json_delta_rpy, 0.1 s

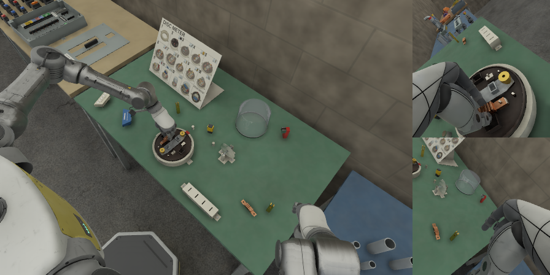R 525 -439 312, 0 0 -100, 87 50 0, 54, tips 11 2 134, 16 99 135, 7 47 80, -11 43 71. L 568 185 63, 2 0 -100, -4 100 0, 4, tips 16 -36 134, 17 -64 135, 7 -48 68, -11 -47 60. Base. Camera 230 -372 1044, 39 36 -84, 68 -73 1

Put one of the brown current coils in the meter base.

{"right": {"grip": 0.53}, "left": {"thumb": {"thumb_x": -0.1, "thumb_y": 1.2, "thumb_z": 1.1}, "index": {"index_x": 0.0, "index_y": -2.1, "index_z": 0.1}}}
